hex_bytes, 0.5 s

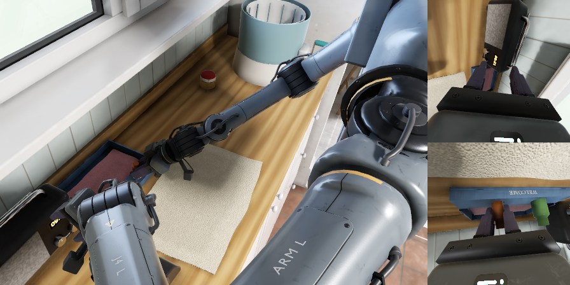R -177 789 707, -73 68 10, -13 0 -99, 24. L -241 602 393, -64 71 31, -64 -71 30, 52. Base. Camera 838, 4 68 73, 100 -6 0

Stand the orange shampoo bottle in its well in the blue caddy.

8017FE7FF80080080090A80080080080080080072B800800800
